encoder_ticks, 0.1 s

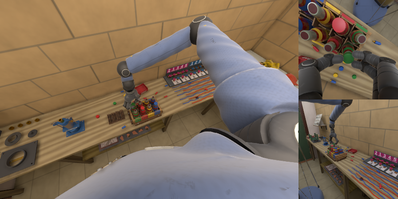R joints 85 21 -112 113 -69 -13 55, 586 -6 977, -1 1 -100, -57 82 1, 21, tips 0 -24 158, 15 19 161, -15 19 160. Torso joints 937. Base. Head -15 57. Camera 126 -22 1739, 52 -14 -84, -26 -97 0
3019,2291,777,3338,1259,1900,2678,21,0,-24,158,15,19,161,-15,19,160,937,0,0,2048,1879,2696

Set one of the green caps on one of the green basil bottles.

3019,2291,777,3337,1258,1900,2677,6,0,-22,157,15,16,159,-15,15,159,937,0,0,2048,1879,2696
